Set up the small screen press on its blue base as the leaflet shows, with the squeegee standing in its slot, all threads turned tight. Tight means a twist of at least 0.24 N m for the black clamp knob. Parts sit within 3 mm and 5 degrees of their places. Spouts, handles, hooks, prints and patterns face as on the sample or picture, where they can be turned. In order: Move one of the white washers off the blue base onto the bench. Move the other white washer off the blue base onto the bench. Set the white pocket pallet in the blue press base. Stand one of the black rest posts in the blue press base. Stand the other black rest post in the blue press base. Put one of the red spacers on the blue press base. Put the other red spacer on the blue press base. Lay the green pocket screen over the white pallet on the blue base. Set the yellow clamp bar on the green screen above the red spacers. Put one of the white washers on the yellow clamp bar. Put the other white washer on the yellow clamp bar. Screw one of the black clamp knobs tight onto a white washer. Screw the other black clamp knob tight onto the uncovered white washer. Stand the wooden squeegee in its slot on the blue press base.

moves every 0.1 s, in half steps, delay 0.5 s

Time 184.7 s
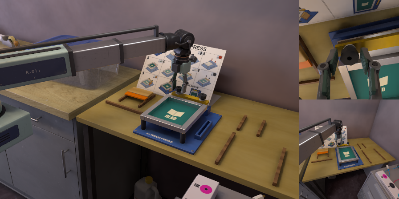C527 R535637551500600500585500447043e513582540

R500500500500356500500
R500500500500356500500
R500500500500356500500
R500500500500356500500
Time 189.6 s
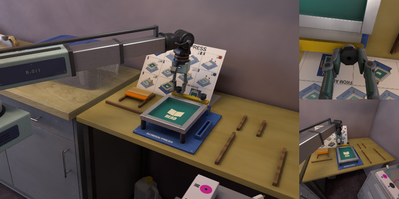C527 R535637551500600500416500555031e513582540

R498502501501644502500
R498502501501644502500
R498502501501644502500
R498502501501644502500
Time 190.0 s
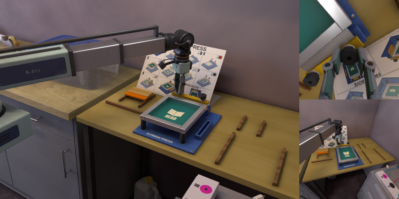C527 R536637551500600500479500598031e513582540

R498502501501644502500
R498502501501646502500
R498502501500646500500
R499502503500646500500
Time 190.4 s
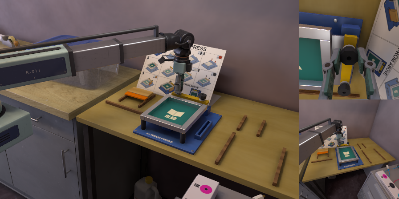C527 R536637551500600500554500584031e513582540

R499502503500644500500
R499502503500640500500
R501502502500624500500
R501502502500602500500
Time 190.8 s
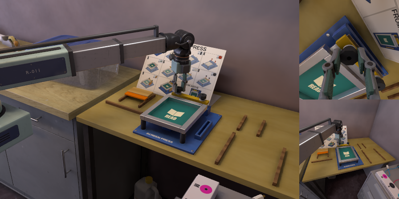C527 R535637551500600500598500522031e513582540

R501502502500568500500
hold
hold
hold
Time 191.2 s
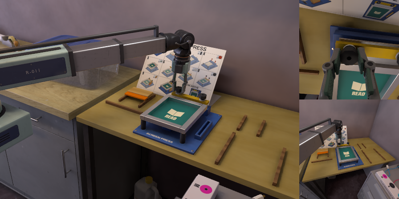C527 R535637551500600500585500448031e513582540

hold
hold
R501500502500500500512
hold
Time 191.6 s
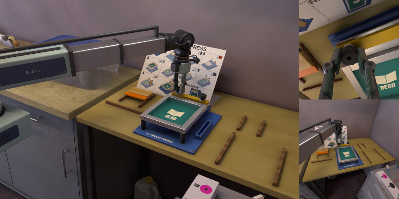C527 R535637551500600500560500420031e513582540

hold
hold
hold
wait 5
R499500498500496500500
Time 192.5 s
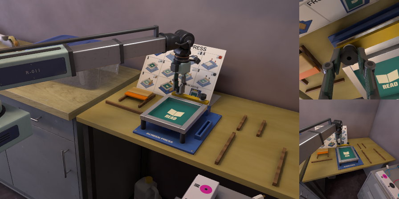C527 R535637551499600500559500419031e513582540

R499500498502476499500
R500500500502450499500
R500500500502414499500
R500500500500386500500
R500500500500368500500
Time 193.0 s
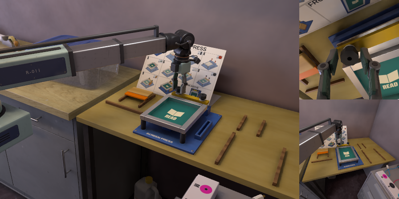C527 R535637551500600500560500420043e513582540

R500500500500360500500
R500500500500356500500
R500502500500356500500
R500500500500356500500
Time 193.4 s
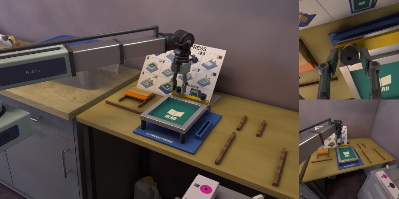C527 R535637551500600500575500434043e513582540

R500500500500356500500
R500500500502356499500
R500500500502356499500
R500500500502356499500
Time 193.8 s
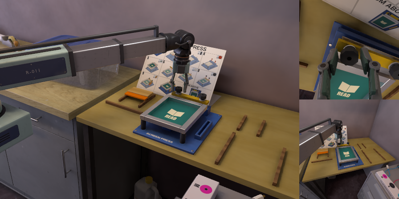C527 R535637551500600500599500510043e513582540

R500500500500356500500
R500500500500354500500
R500500500500354500500
R500500500500354500500
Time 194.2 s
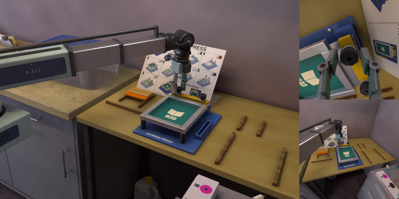C527 R535637551500600500564500577043e513582540

R500500500500356500500
R500500500500356500500
R500500500502356499500
R500500500502356499500
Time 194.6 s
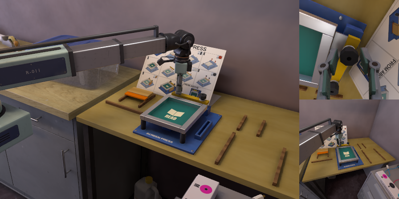C527 R535637551500600500491500600043e513582540

R500500500502356499500
R500500500500356500500
R500500500500356500500
R500500500500356500500
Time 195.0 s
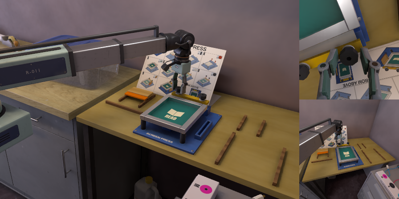C527 R535637551499600500430500571043e513582540

R500500500502356499500
R500500500502356499500
R500500500502358499500
R500500500499374498500
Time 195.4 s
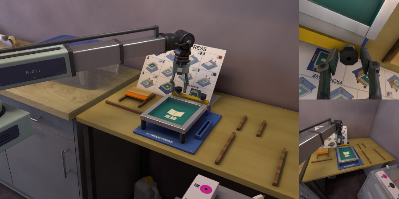C527 R535637551499600500400499492043e513582540

R500500500499398498500
R500500500500434500500
R500500500500464500500
hold
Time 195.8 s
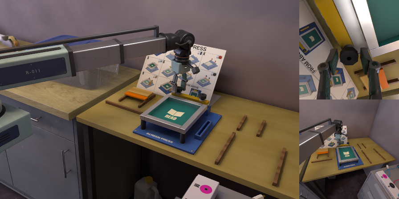C527 R535637551499600500435500424043e513582540

R500500500500496500460
R500500500500500500460
R500500500500500500460
R500500500500500500468
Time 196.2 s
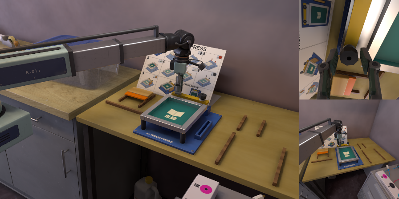C527 R535637551500600500482500402043e513582540

R500500500500504500500
R500500500500524500500
R500500500500550500500
R500500500500586500500
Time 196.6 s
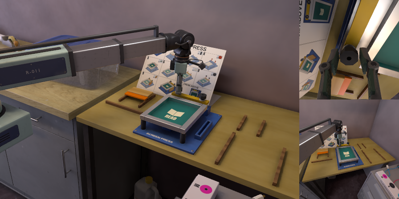C527 R535637551500600500486500401031e513582540

R500500500500614500500
R500502500500632500500
R500502500500640500500
R500502500500642500500
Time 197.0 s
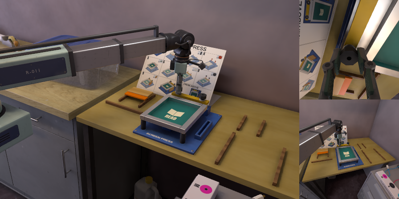C527 R535637551500600500480500402031e513582540

R500502500500644500500
R500502500500644500500
R500502500498644501500
R500502500499644503500
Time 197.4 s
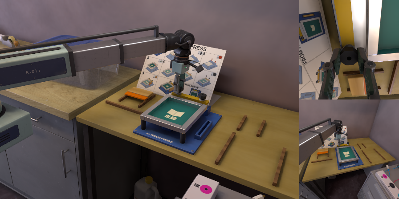C527 R535637551500600500429500430031e513582540

R500502500501644502500
R500502500500644500500
R500502500501644502500
R500502500501644502500
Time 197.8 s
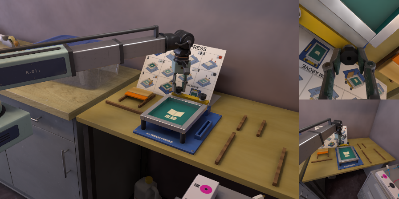C527 R535637551500600500400500500031e513582540

R498502501501644502500
R498502501501644502500
R498502501501646502500
R498502501501646502500
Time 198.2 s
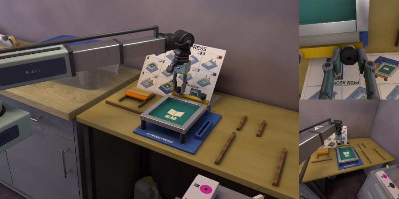C527 R535637551500600500428500570031e513582540

R498502501501644502500
R498502501501644502500
R498502501501644502500
R498502501501644502500
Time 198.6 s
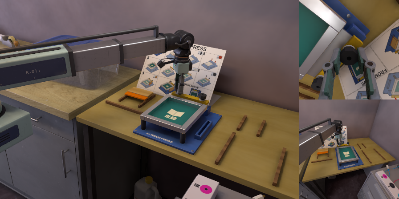C527 R536637551500600500498500600031e513582540

R498502501501644502500
R498502501501644502500
R498502501500644500500
R498502501500646500500
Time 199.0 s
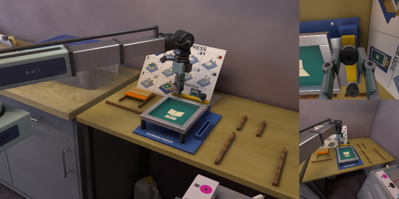C527 R535637551500600500569500572031e513582540

R500502500500642500500
R500502500500626500500
R500502500500602500500
R500502500500566500500
